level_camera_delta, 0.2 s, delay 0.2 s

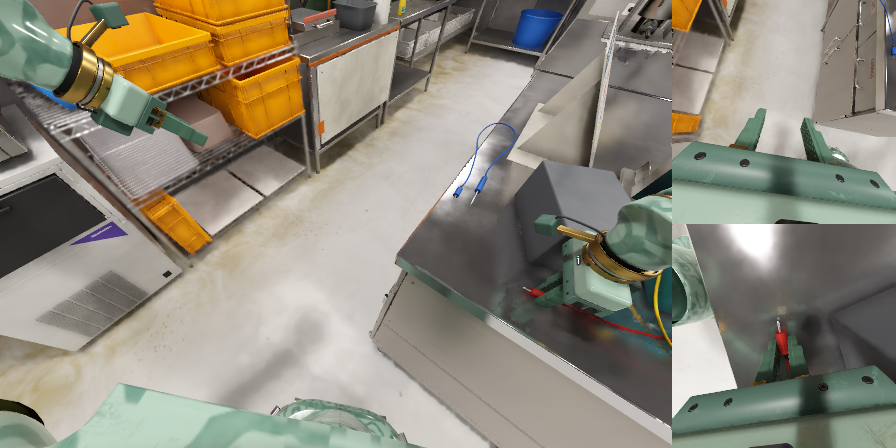R 372 415 162, -1 100 1, 49 0 87, 13. L -254 231 382, 38 80 46, 77 0 -64, 50. Base. Camera 427, 0 79 61, 100 0 0

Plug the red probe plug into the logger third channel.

R500500499500500500487 L500500500 B500500500
